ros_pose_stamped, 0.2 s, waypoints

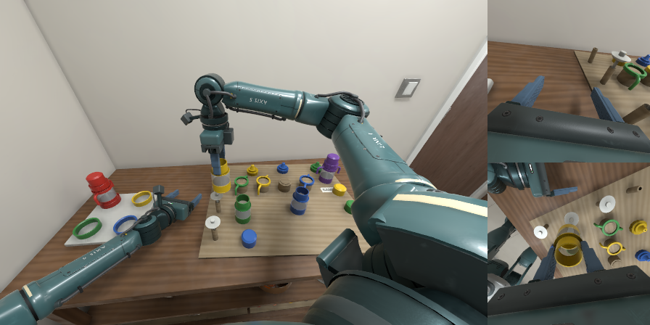R 469 -218 1057, -1 0 -100, 74 -67 -1, 45. L 605 -131 871, 65 -69 -30, -73 -68 -1, 88. Base. Head -35 34. Camera 102 -51 1334, 68 -47 -56, -57 -82 0
right_pose: {position: {x: 0.4692, y: -0.2179, z: 1.0574}, orientation: {x: -0.915, y: -0.404, z: 0.007, w: 0.001}}
right_gripper: {position: 0.0450}
left_pose: {position: {x: 0.6046, y: -0.1307, z: 0.8714}, orientation: {x: 0.739, y: -0.326, z: 0.543, w: 0.230}}
left_gripper: {position: 0.0883}
base: {forward: 0.0000, left: 0.0000, turn_left: 0.000}
head: {pan: -0.607, tilt: 0.592}

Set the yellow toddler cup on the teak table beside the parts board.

right_pose: {position: {x: 0.5160, y: -0.1926, z: 1.0493}, orientation: {x: -0.893, y: -0.450, z: 0.003, w: 0.002}}
right_gripper: {position: 0.0355}
left_pose: {position: {x: 0.5947, y: -0.1535, z: 0.8665}, orientation: {x: 0.734, y: -0.337, z: 0.540, w: 0.238}}
head: {pan: -0.606, tilt: 0.592}
